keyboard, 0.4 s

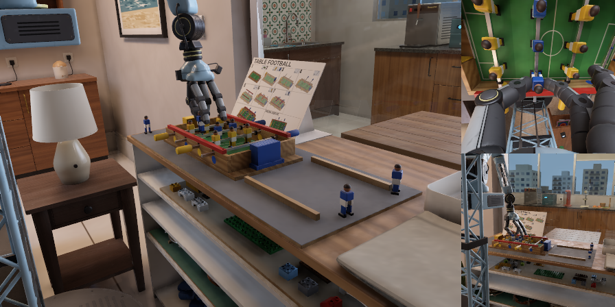R -114 287 1242, 6 99 -10, 53 -12 -84, 15, tips 0 -21 175, 30 95 176, 0 17 177, -30 94 176. Base. Camera 420, -2 32 95, 100 6 0

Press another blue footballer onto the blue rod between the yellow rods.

> f13 x15
